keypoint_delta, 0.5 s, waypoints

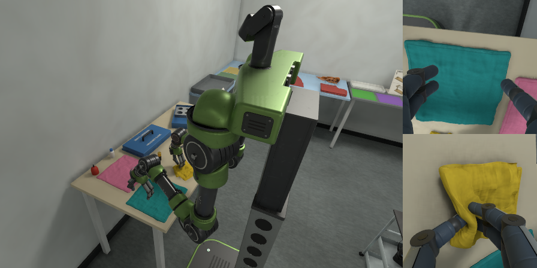R -83 985 1083, 25 94 -23, 71 -34 -62, 0, tips 0 -7 145, 12 6 147, -12 7 147. L -257 894 773, 0 100 0, -91 0 42, 84, tips 0 51 146, 12 -50 147, -12 -50 147. Base. Camera 1014, 3 56 83, 100 -6 0

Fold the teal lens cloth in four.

R495492505460517535523492479t500477500i500524499m500523499 L500500500495499501504499499t500501500i500500500m500500500 B500500500
